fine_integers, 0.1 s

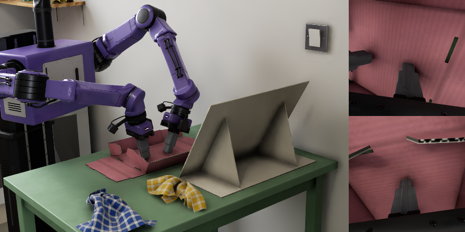R 474 -4 22, 7 19 -98, -95 32 0, 0. L 503 87 15, -13 -41 -90, 30 85 -43, 0. Base. Camera 1570 -1428 685, -54 79 -28, 83 56 -3
47396,-360,2177,-17352,24062,1734,0,50347,8711,1491,-4988,-29649,6658,0,0,0,0

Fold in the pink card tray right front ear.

47625,-402,1768,-17367,24091,1763,0,50345,8699,-13,-4968,-29618,6555,0,10,0,2
